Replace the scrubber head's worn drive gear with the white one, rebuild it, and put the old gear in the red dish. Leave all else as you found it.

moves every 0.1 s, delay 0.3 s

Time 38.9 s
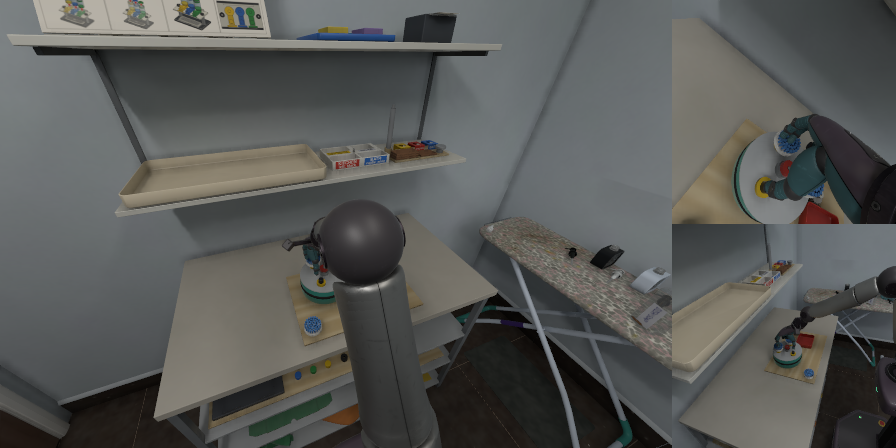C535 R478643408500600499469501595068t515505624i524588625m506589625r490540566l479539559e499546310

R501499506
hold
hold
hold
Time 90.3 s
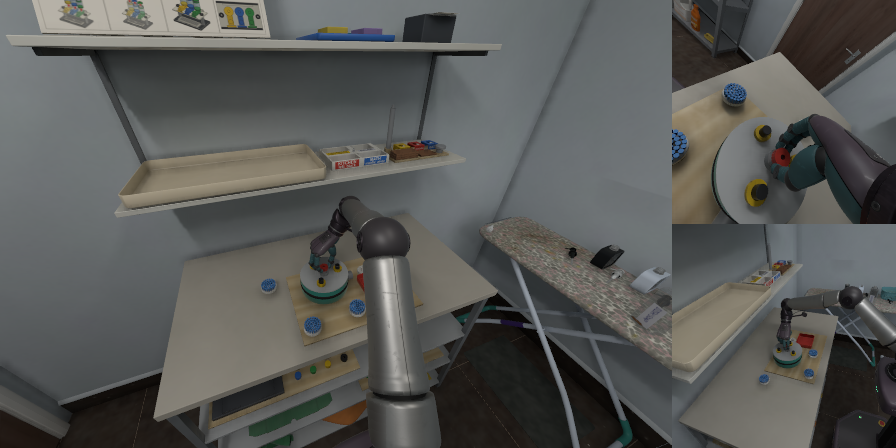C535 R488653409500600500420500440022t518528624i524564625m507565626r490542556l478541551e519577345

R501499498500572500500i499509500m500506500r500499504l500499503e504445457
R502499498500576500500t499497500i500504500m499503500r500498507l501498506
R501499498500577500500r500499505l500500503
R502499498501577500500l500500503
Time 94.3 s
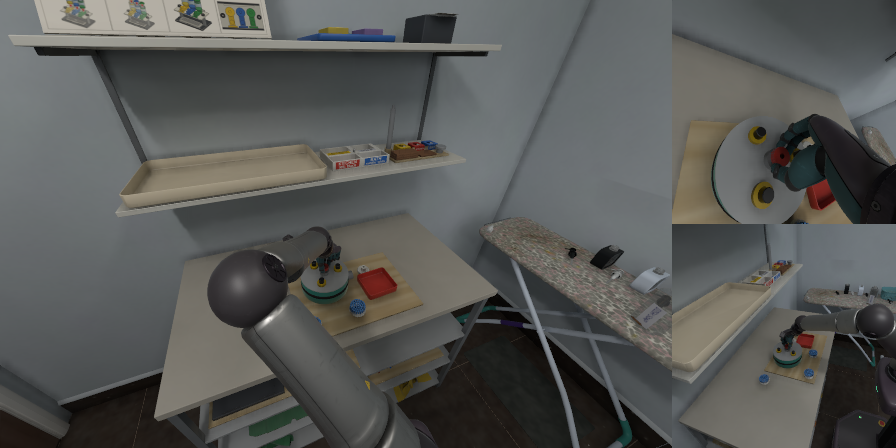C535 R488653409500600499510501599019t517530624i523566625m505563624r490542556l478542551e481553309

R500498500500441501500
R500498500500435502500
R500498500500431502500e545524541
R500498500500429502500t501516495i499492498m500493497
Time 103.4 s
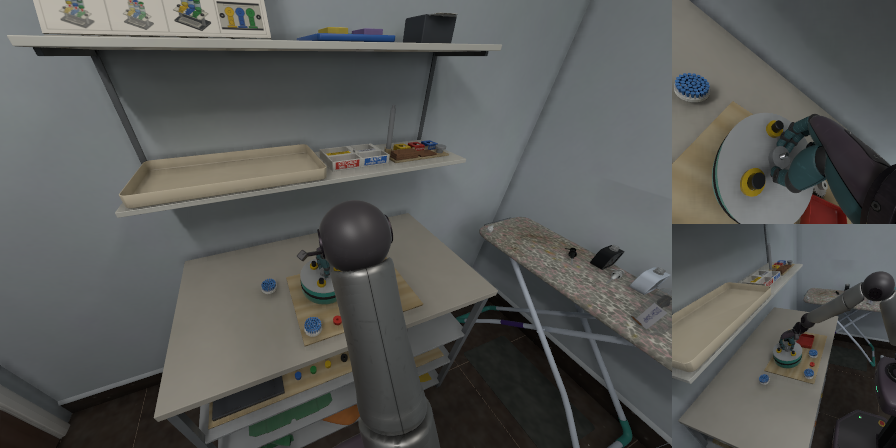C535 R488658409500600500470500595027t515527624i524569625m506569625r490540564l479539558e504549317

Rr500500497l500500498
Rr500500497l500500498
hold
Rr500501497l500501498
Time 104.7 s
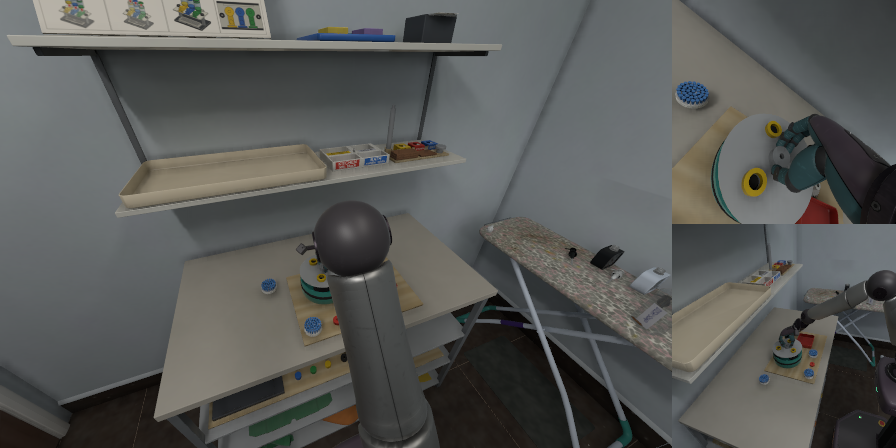C535 R488649409500600500470500595025t515528624i524567625m506568625r490542556l478542551e502546311

hold
hold
hold
R493499493
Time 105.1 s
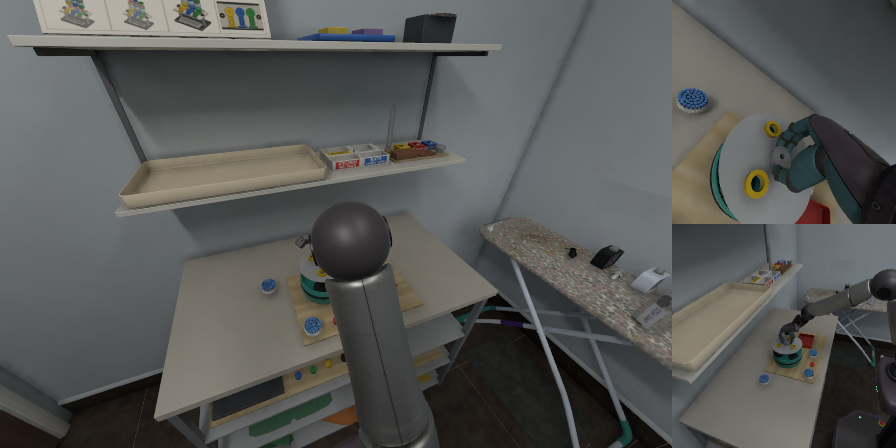C535 R488646409500600500470500595025t514528624i524567625m506568625r490543556l478542551e502545310

R484500486
R469500475
R457500465501500500500
R448500459
R445502456
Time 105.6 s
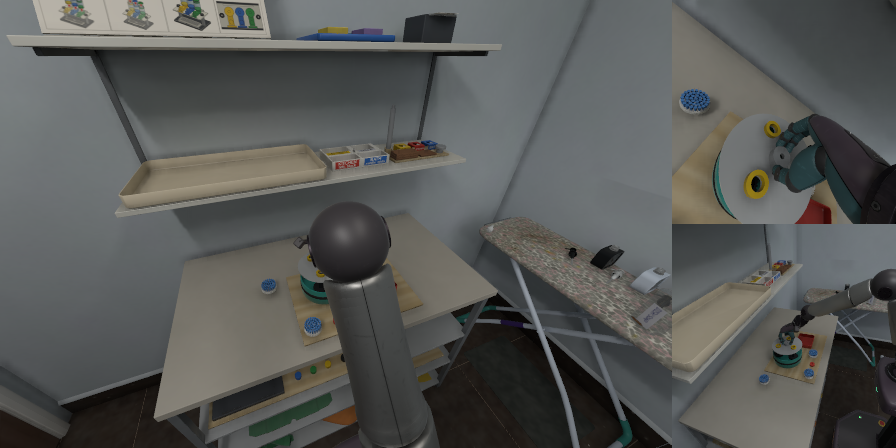C535 R484646407500600500470500595025t514528624i524567625m506568625r490543556l478542551e500544307

R444505456501500500500t504522493i498488496
R445510456e464505466
R448520458e462510471
R451530461501500500500e461515478
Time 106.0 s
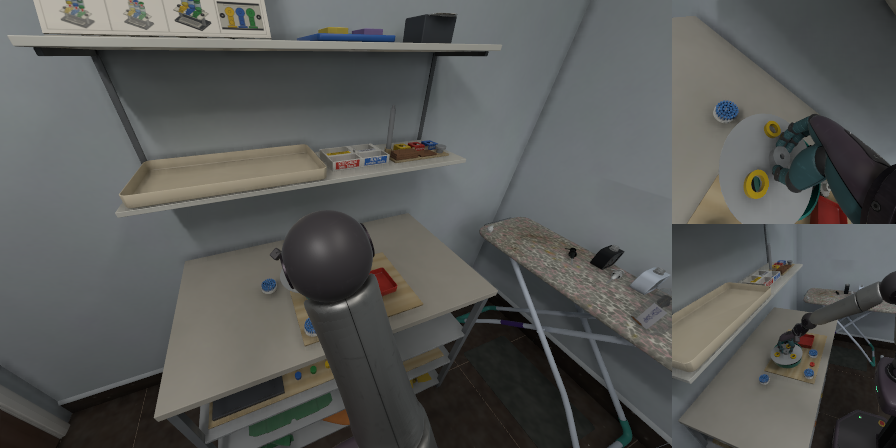C535 R468646394500600501470499595025t514528624i524567625m506568625r490543556l478542551e491543297

R457541465e461519487
R461547469
R468551473
R473550477501499500500
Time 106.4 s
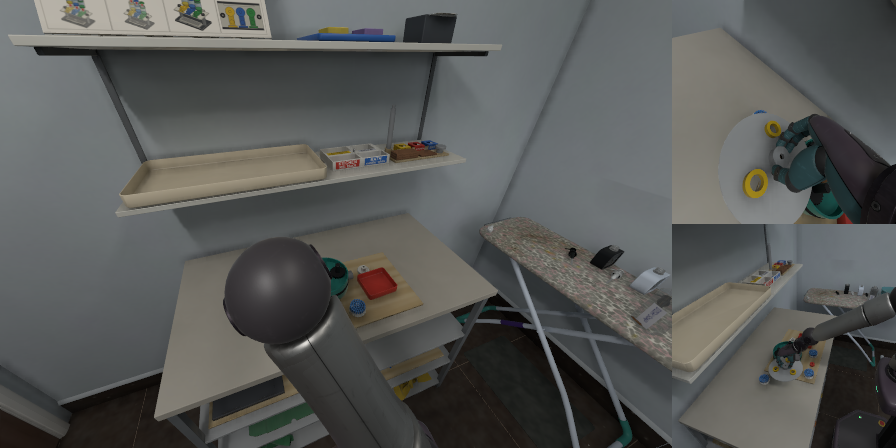C535 R451653382500600502470498595025t515528624i524567625m506568625r490543556l478542551e479547289

R483543484
R492534491
R498523497
R501514499t502517495i498491498m500491497
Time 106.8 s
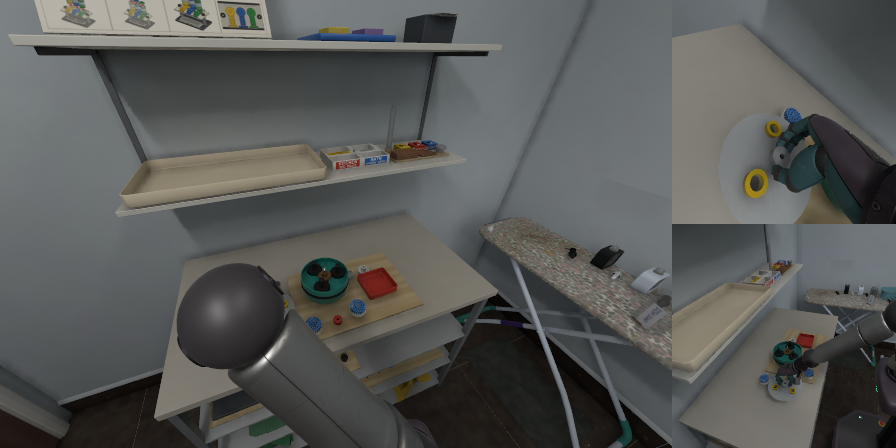C535 R440670373501600502469498595025t515528624i524567625m506568625r490543556l478542551e469554290

Rt501506499i499497499m500497499
R501503499t500499500i500501500m500501500
R501501499t500497500i500503500m500504500
Rt500496500i500505500m500505500
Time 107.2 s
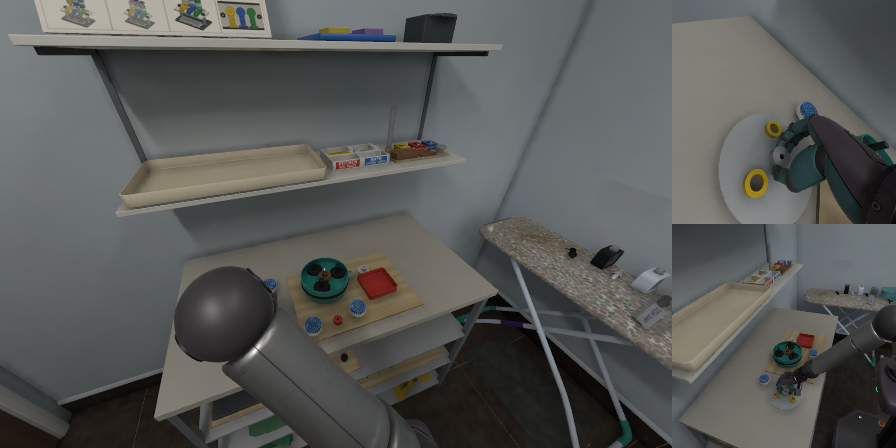C535 R438677372500600503469497595025t515527624i524567625m506568625r490543556l478542551e467557294

Rt500492500i500507500m500507500r500498504l500498504
Rt500494500i500505500l500499503
Rt501494500i500502500m500501500r500498507l501498506
Rl500500503
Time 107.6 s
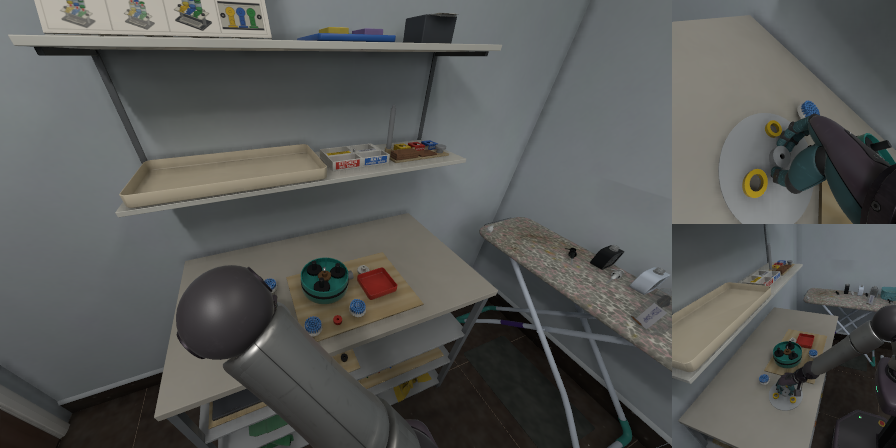C535 R438678372500600503469497595033t515524624i524572625m506572625r490543556l478542551e467557294

Rr500500504l500500503
Rr500500502l500500502
Rr500500502
Rt500499501r500500502
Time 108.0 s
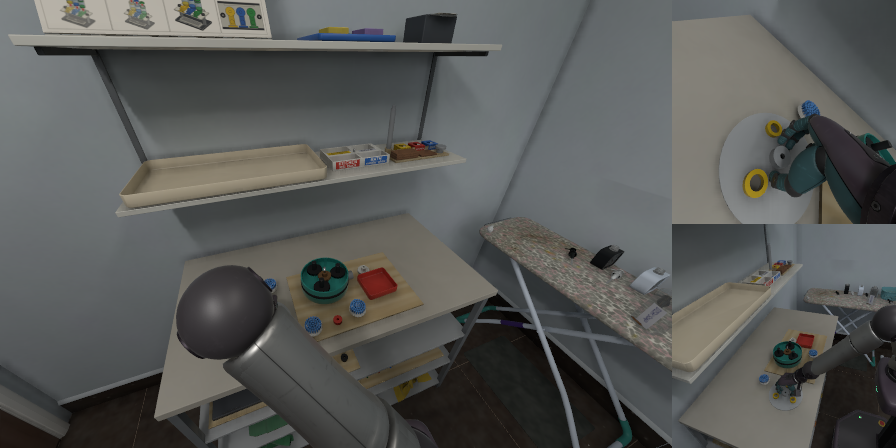C535 R438678372500600503469498595042t515518624i524575625m506575625r490540563l478540556e467557294

Rl501500501
hold
R502495500t499500500
R502486500t499500500l500499501
R507472504t500506500i500495500m501496501
R516458511
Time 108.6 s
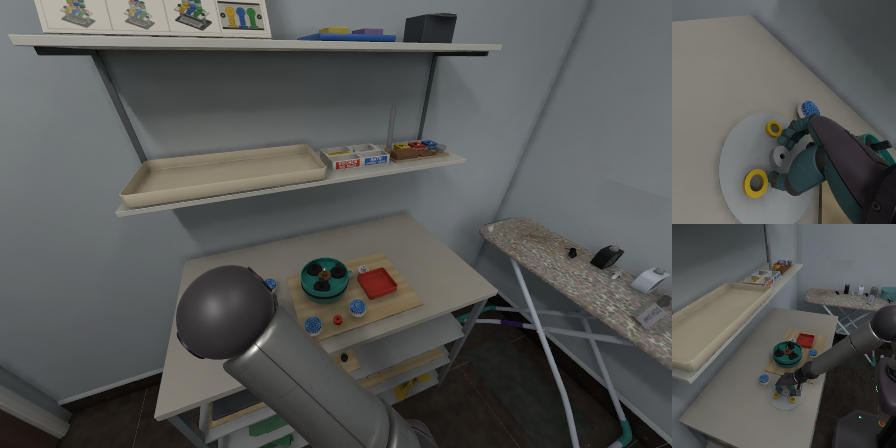C535 R438678372500600503469498595042t515518625i524575625m506575625r490540566l479540559e467557294

R529453521i500495500m500495500
R540457529t500507499i499497500m500497499l500500499
R548463536499501500500t500501499i499500500l500501500
R551467538i499500500
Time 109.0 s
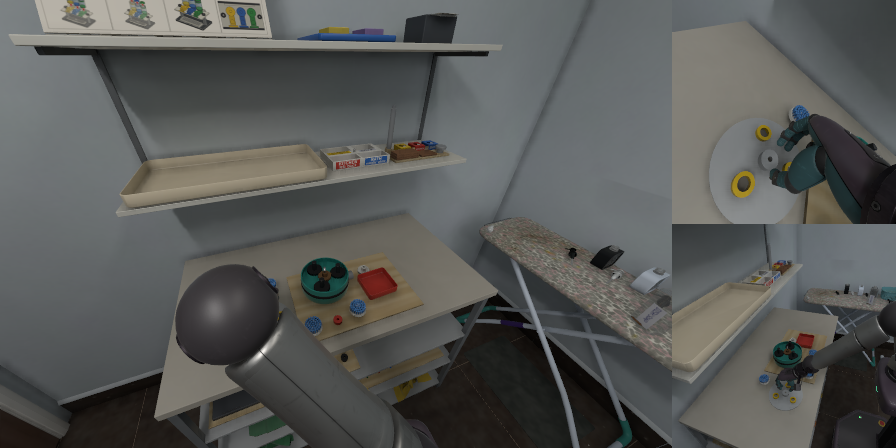C535 R442667375500600503469497595033t515523625i524570625m506571626r490540566l479539560e472552291

R552467539499500500500t500498500i501500500
R553468539i501500500e540488520
R554471540499500500500e537492521
R555478541e534497524
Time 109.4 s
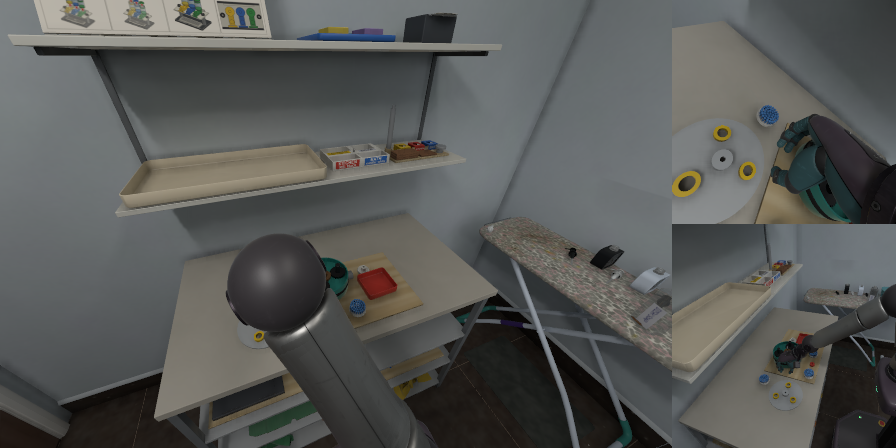C535 R459655388500600502470499595030t515524624i524570625m506569625r490540566l478540560e486545297

R555486540499500501500e531501527
R553492538m500500501e528504528
R545497532e523506525
R533501523e517506520
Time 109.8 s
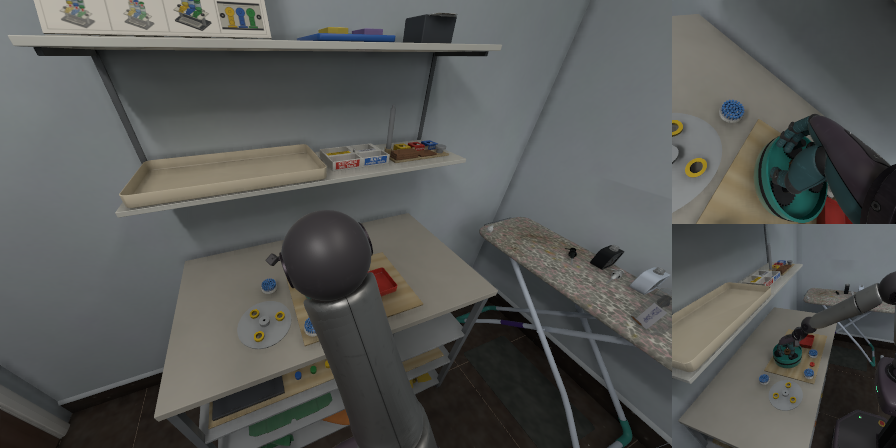C535 R475648400500600501470499595030t515524624i524570625m506569625r490540566l478540560e497543304

R520502514500500500500e511505514
R510501507
hold
R502500500
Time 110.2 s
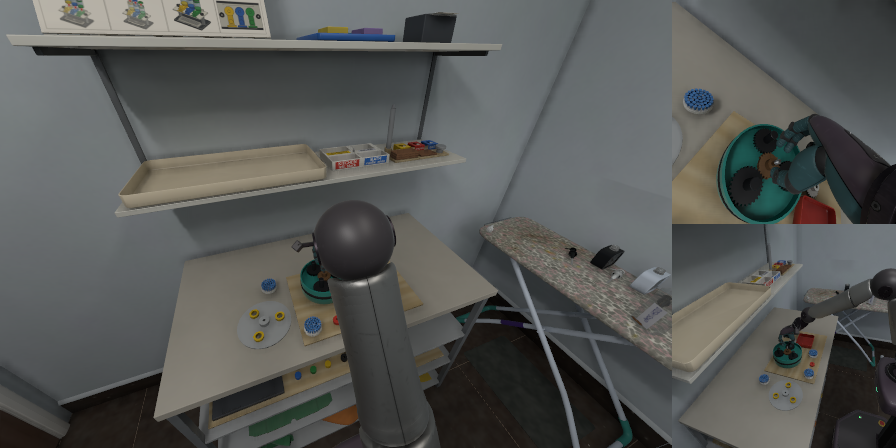C535 R487648408500600500469500595030t515524624i524570625m506569626r490540566l478540560e504545311

hold
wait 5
R501510499
R502521498
R502530498
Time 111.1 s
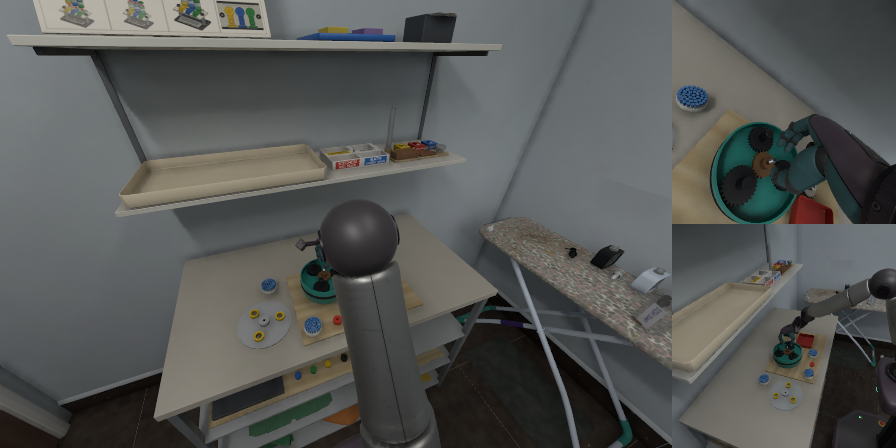C535 R488648409500600500469500595030t515524624i524570625m506569626r490540566l478540560e504545312

R502531498
R501525499
R501516499
R501508499
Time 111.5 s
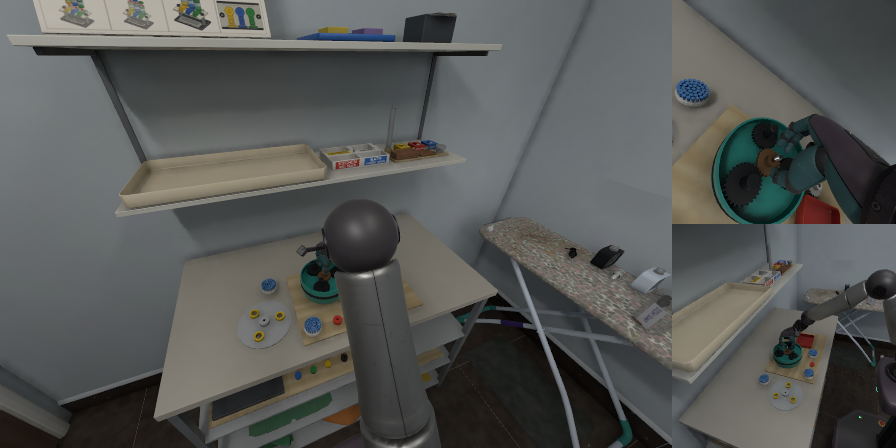C535 R488656409500600500469500595030t515524624i524570625m506569626r490540566l478540560e506548316

hold
hold
Rt500505500i500494500m500494500
Rt500511500i500489500
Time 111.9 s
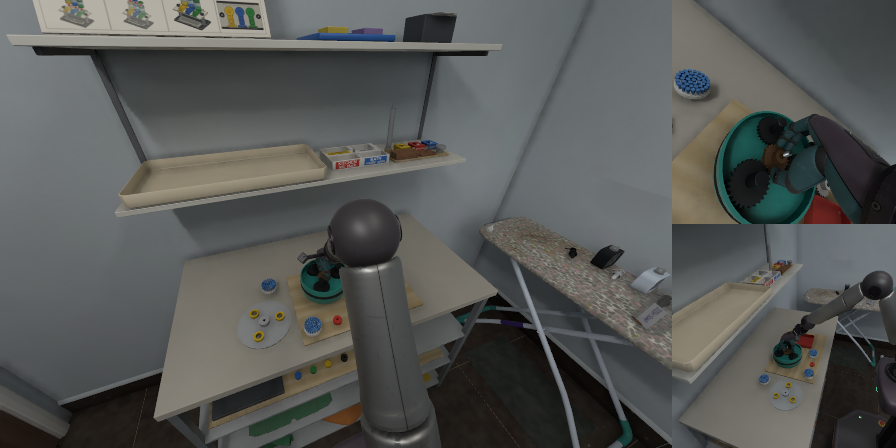C535 R488660409500600500469500595030t515524624i524570625m506569626r490540566l478540560e507549319

Rm500494499
Rt500504500m500494500
R500500499t500501499i499498499m500498499
Rt501508497i498495498m500496498r500500498l500500498
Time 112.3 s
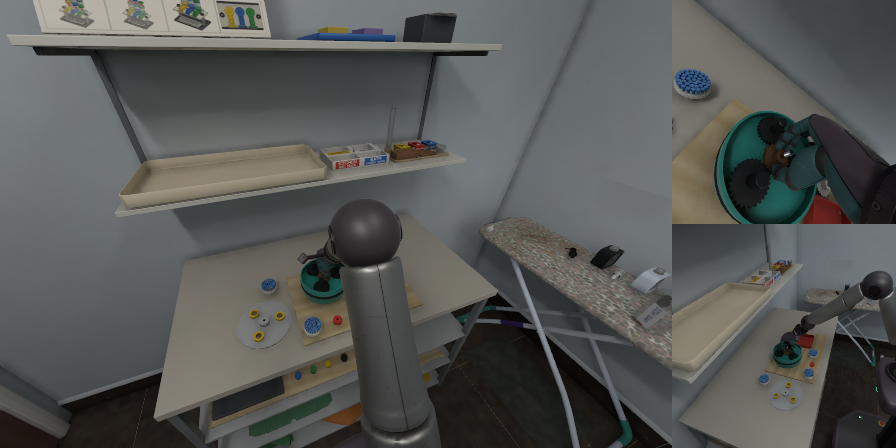C535 R488660409500600500469500595016t515532624i524562626m506563625r490540566l478540560e507549319

Rt502515495i498492497m499494497r500500497
Ri499493498l501500497
Ri499493498r500500497
Rt501513496i499492498m500494498r500500497l501501498
Rr500500497l501500498
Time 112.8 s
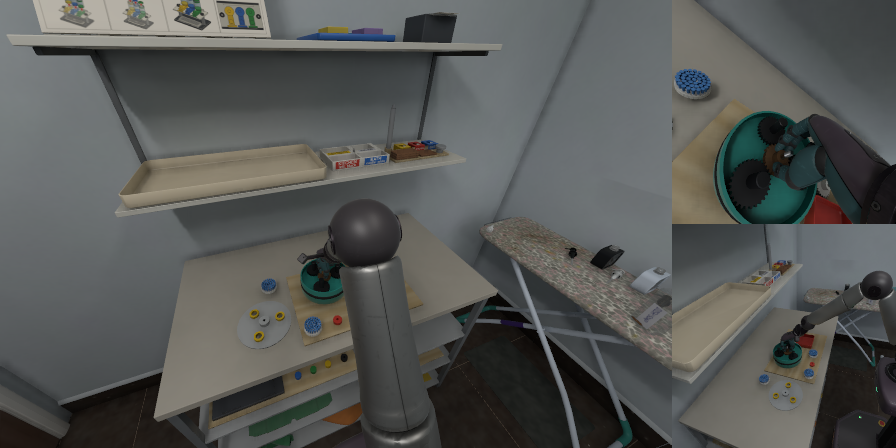C535 R488661409500600500469500595013t515533624i524560625m506561625r490540564l478540558e507549319

Rt501514495m500493497r500500497l500500498
hold
Rt501515495i498492497r500501497l500500498
Rl500501498
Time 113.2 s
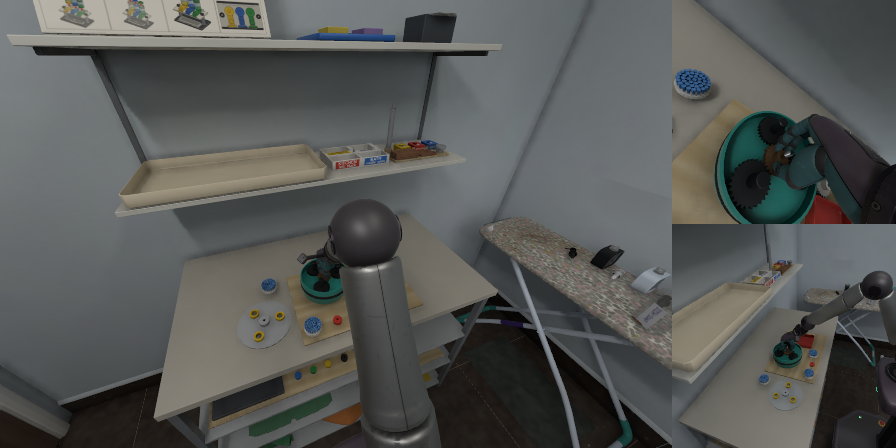C535 R488660409500600500469500595013t515533624i524560625m506561625r490540561l479540555e507549319

R501494499t502516495l500501498
R501485499m500492497r499501498
R501470500i499491497l500501499
R501456499t502517495r499501499l500501499
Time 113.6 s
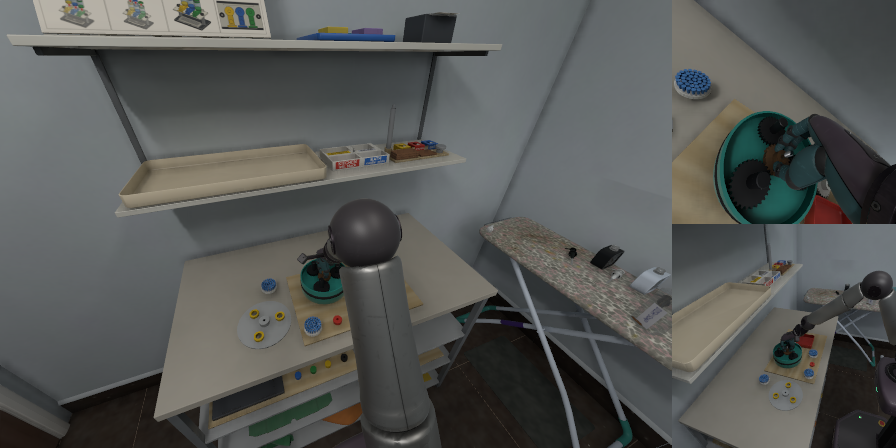C535 R488660409500600500469500595012t515533623i524560625m506561625r491541557l479541552e507549319

R505452502t502517494i498491497m499491496r500502499
R511459506
R524476515t502518494r500501500
R538493524i498490496
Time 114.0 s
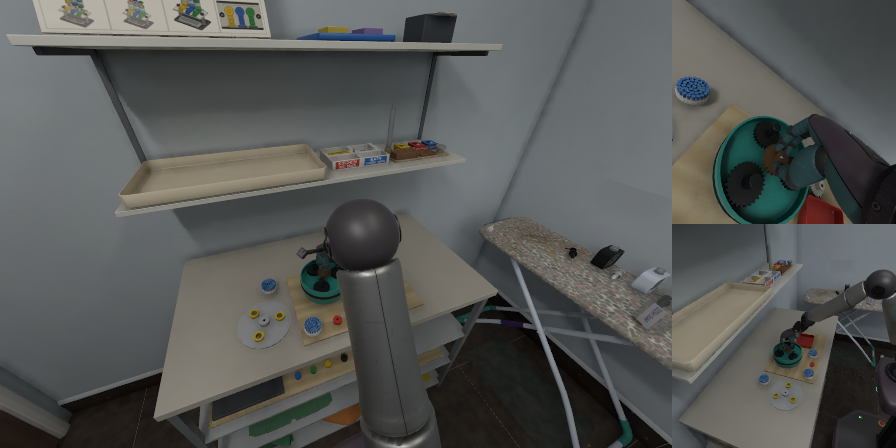C535 R488651409500600500469500595012t515533624i524560625m506561625r490542556l478542551e505545312

R551505532
R557512536e524518534
R558517536
R557523535
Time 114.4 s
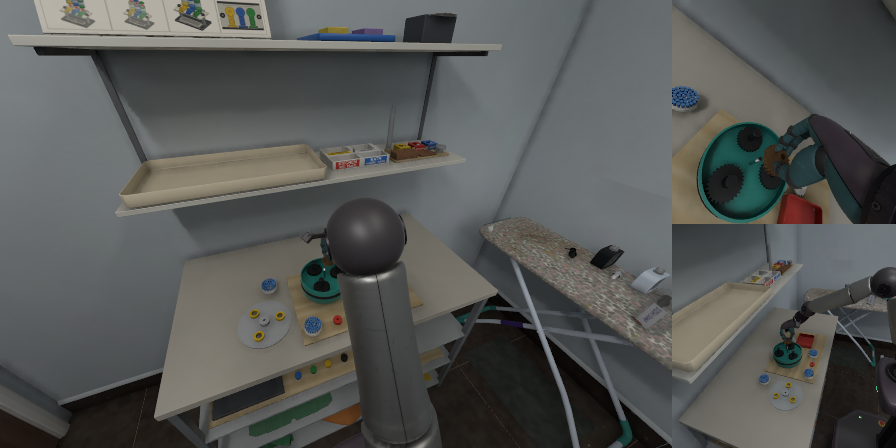C535 R496644414500600500469500595012t515533624i523560625m506561625r490543556l478542551e509546315

R555529534
R554533533
R553535533
R552535533
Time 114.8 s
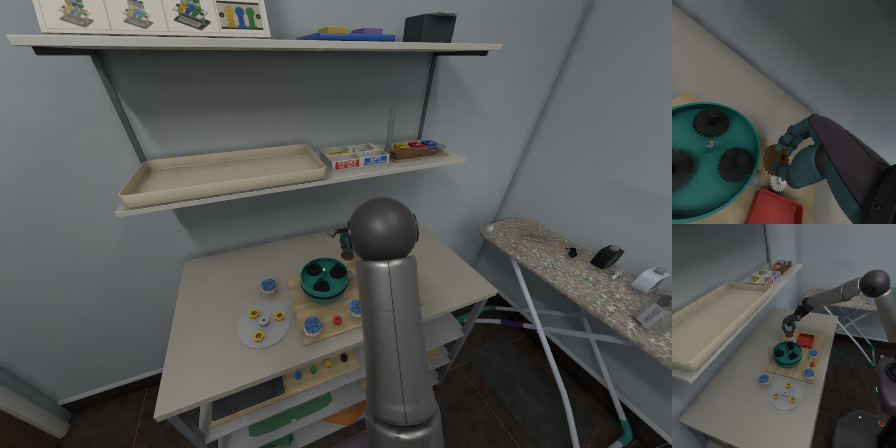C535 R514650426500600500469500595012t514533624i523559625m506561625r490543556l478542551e518554327

R548534530
R541532525
R529529517
R517527509
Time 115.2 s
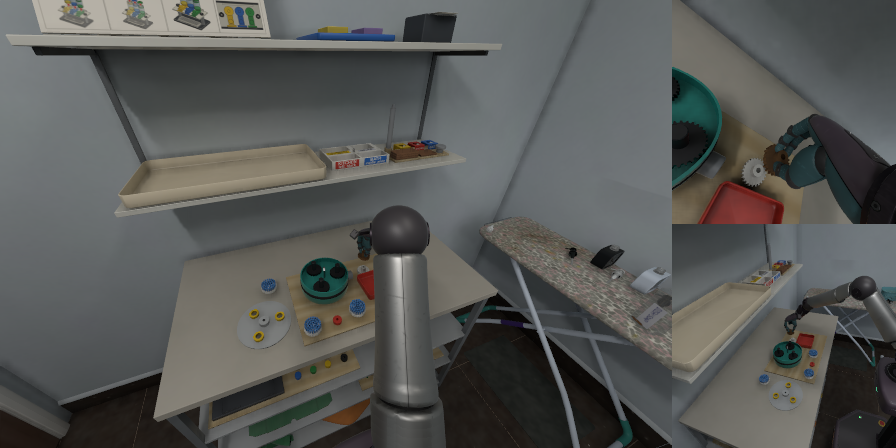C535 R531661436500600500469500595012t514533624i523559625m506561625r490543556l478542551e528566338

R507522504
R502516501
R500509499t501509497i499495498m500495498
R499504499t500501500i500499500m500499500
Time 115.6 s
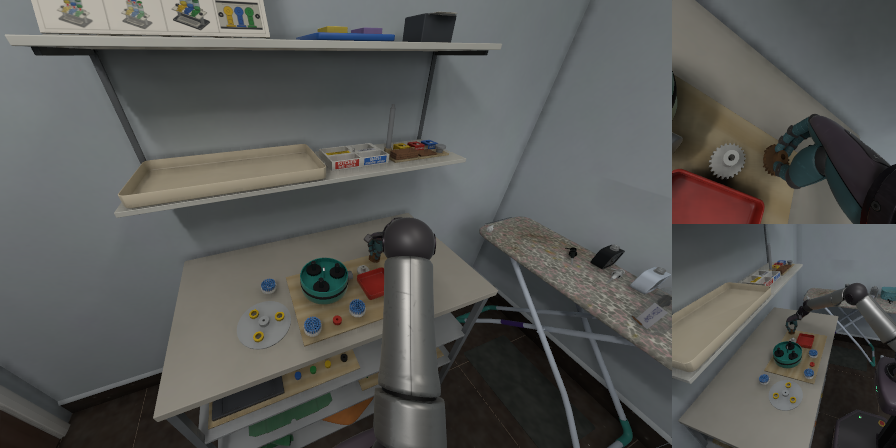C535 R540671442500600500469500595012t514533624i523559625m506561625r490543556l478542551e533575343

Rt500498500i500502500m500502500
Rt500496500i500504500m500504500
Rt500493500i500508500m500508500r500499502l500499501
Rt501493500i500508500r500500504l500500503
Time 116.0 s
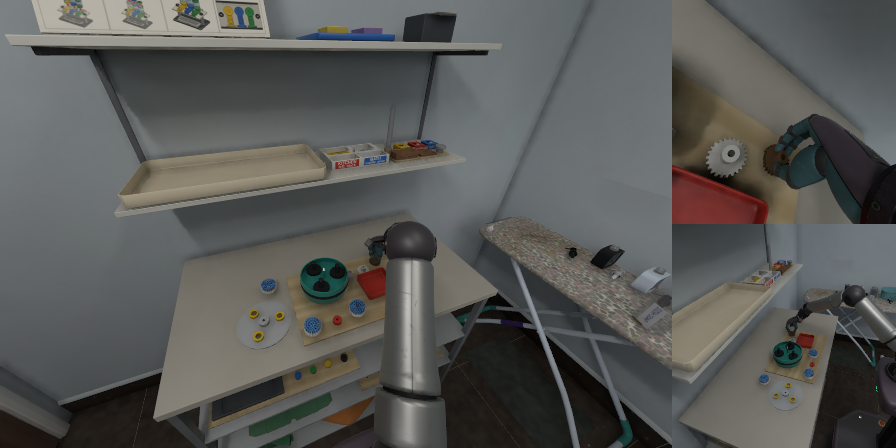C535 R540674442500600500469500595014t514532624i524560625m506562625r490543556l478542551e534576344

Rt501496500i500505500m501504500r500499504l500499503
Rr500497504l501498506
Rr500497504
Rr500498504l500500503
